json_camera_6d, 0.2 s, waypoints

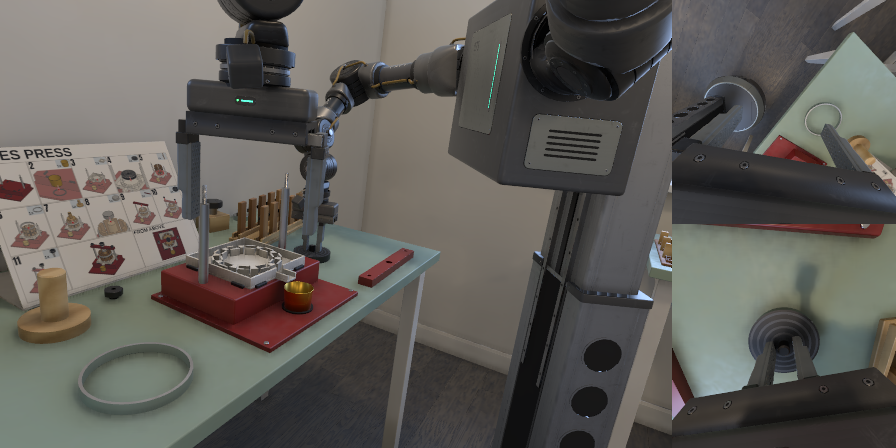R -62 58 1189, -9 96 27, -96 -15 22, 25. L -84 -10 444, -9 96 27, -98 -13 12, 110. Base. Camera 1174, 9 -96 -27
{"right": {"position": [-0.062, 0.058, 1.189], "rotation": [-0.254, 0.240, -0.937, -0.963, -0.154, 0.222], "gripper": 0.025}, "left": {"position": [-0.084, -0.010, 0.444], "rotation": [-0.150, 0.254, -0.956, -0.984, -0.127, 0.121], "gripper": 0.110}, "base": [0.000, 0.000, 0.000]}

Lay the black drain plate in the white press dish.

{"right": {"position": [-0.062, 0.058, 1.189], "rotation": [-0.254, 0.240, -0.937, -0.963, -0.154, 0.222], "gripper": 0.000}, "left": {"position": [-0.084, -0.010, 0.444], "rotation": [-0.150, 0.254, -0.955, -0.984, -0.127, 0.121], "gripper": 0.110}, "base": [0.000, 0.000, 0.000]}
